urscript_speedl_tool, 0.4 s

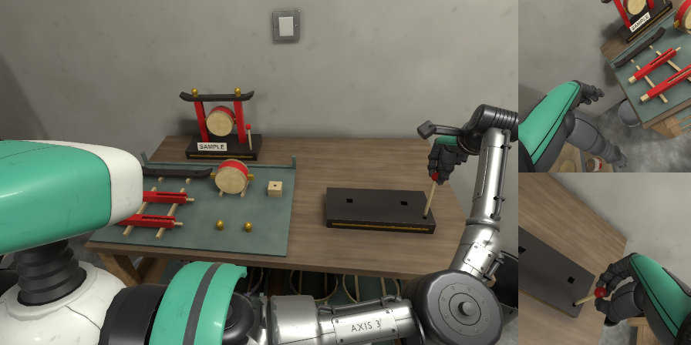R 378 484 574, -1 100 -1, 16 1 99, 9, tips 14 32 124, 24 60 125, 6 53 125, -10 42 56, -22 42 51. L -556 404 550, 0 100 0, -15 0 -99, 96, tips 15 12 123, 21 -106 124, 4 -106 125, -12 -107 122, -28 -104 102. Base. Camera 1436, -5 61 79, 100 9 0

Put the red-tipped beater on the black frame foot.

speedl(in_tool([-0.009, -0.002, 0.019, -0.02, 0.07, 0.00]), a=5) # right
rq_move(255) # right
set_thumb([0.003, -0.002, 0.000]) # right
set_index([0.000, 0.000, 0.000]) # right
set_middle([0.003, 0.001, 0.002]) # right
set_ring([0.000, 0.000, 0.000]) # right
set_little([0.000, 0.000, 0.000]) # right
speedl(in_tool([0.000, 0.000, 0.000, 0.00, 0.00, 0.00]), a=5) # left
rq_move(0) # left
set_thumb([0.000, 0.000, 0.000]) # left
set_index([0.000, 0.000, 0.000]) # left
set_middle([0.000, 0.000, 0.000]) # left
set_ring([0.000, 0.000, 0.000]) # left
set_little([0.000, 0.000, 0.000]) # left
set_base([0.000, 0.000, 0.000])
